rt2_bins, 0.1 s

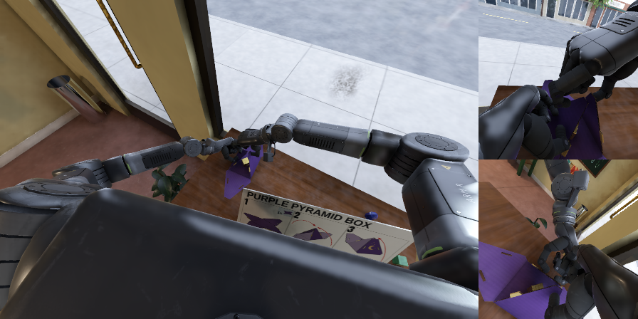R 393 80 94, 1 6 -100, 10 99 6, 28, tips 16 17 106, 16 77 108, 7 44 74, -10 40 66, -21 39 59. L 397 104 47, -15 -73 -67, -98 20 0, 9, tips 18 -30 107, 18 -64 108, 6 -44 74, -10 -40 66, -22 -39 60. Base. Head 15 61. Camera 55 18 664, 46 12 -88, 25 -97 0

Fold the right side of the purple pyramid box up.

0 129 128 128 126 129 124 180 128 128 128 128 128 128 128 128 128 128 128 128 128 128 128 132 139 126 133 122 125 231 128 128 128 128 128 128 128 128 128 128 128 128 128 128 128 128 128 128 128 128
